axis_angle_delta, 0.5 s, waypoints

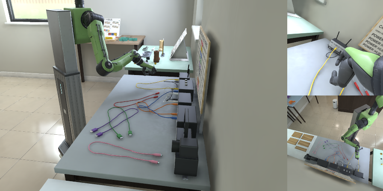R 421 -339 88, 20 1 -98, 79 -59 16, 10, tips 17 29 107, 17 65 108, 6 43 74, -10 40 66. Base. Camera -641 -1633 663, 56 72 -41, 79 -61 0

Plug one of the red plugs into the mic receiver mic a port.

position: -4.9 -9.1 -2.8; rotation: 0.30 -0.12 -0.95 35.2; gripper: 1.0; thumb: 0.0 0.0 0.0; index: 0.0 0.0 0.0; middle: -0.1 0.0 0.0; ring: 0.0 0.0 0.1
base: 0.0 0.0 0.0
